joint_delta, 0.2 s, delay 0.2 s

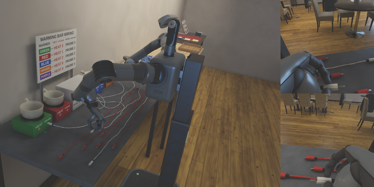R joints 82 91 -121 97 -83 89 41, 312 -485 60, -6 -51 -86, -97 24 -8, 0, tips 16 34 108, 25 54 109, 6 44 65, -14 43 58. L joints 84 81 -118 108 -83 88 57, 314 378 57, 3 52 -86, 98 14 12, 0, tips 16 -33 108, 24 -53 110, 6 -45 65, -13 -42 57. Torso joints 699. Base. Camera -207 1378 827, 25 -88 -41, -93 -33 13

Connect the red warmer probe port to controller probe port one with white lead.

R540476547614492528538500t503515493i499487491m500500500r500500499 L525485508527452528445500t503487494i499512492m500500499r500499499 B500500500
